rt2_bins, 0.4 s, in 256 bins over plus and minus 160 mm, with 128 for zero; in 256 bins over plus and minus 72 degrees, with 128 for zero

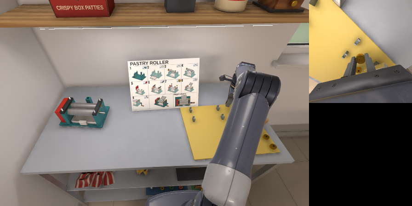R 609 -309 88, 1 0 -100, 89 -46 0, 27. Base. Head -3 46. Camera 22 149 718, 69 -3 -72, -5 -100 0

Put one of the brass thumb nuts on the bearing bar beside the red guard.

0 127 128 128 128 128 128 255 128 129 128 128 128
